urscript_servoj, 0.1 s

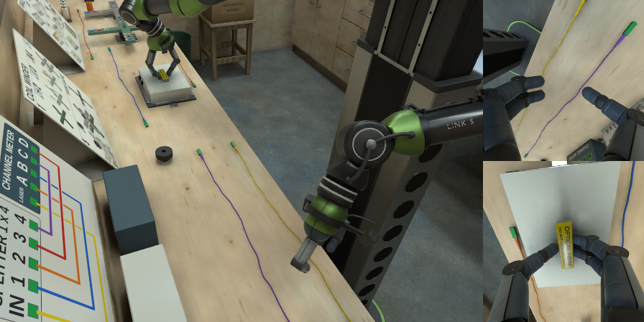R joints 58 27 47 -32 -97 -56, 290 -656 61, 0 3 -100, 100 0 0, 20, tips 0 -16 143, 12 21 145, -12 21 145. L joints -19 -45 120 -36 -50 -117, 222 223 93, 0 0 -100, 90 43 0, 52, tips 0 35 132, 12 -34 133, -12 -34 133. Torso joints 812. Base. Camera 527 540 657, -32 -70 -64, -92 39 4
servoj([1.0070, 0.4677, 0.8227, -0.5636, -1.7017, -0.9765]) # right
rq_move(215) # right
set_thumb([0.000, -0.016, 0.143]) # right
set_index([0.012, 0.021, 0.145]) # right
set_middle([-0.012, 0.021, 0.145]) # right
servoj([-0.3365, -0.7844, 2.0907, -0.6325, -0.8761, -2.0507]) # left
rq_move(150) # left
set_thumb([0.000, 0.035, 0.132]) # left
set_index([0.012, -0.034, 0.133]) # left
set_middle([-0.012, -0.034, 0.133]) # left
set_torso([0.812])
set_base([0.000, 0.000, 0.0000])

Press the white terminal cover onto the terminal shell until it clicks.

servoj([1.0080, 0.4570, 0.8605, -0.5664, -1.7244, -0.9918]) # right
rq_move(184) # right
set_thumb([0.000, -0.026, 0.145]) # right
set_index([0.012, 0.026, 0.147]) # right
set_middle([-0.012, 0.025, 0.147]) # right
set_base([0.000, 0.000, -0.0001])
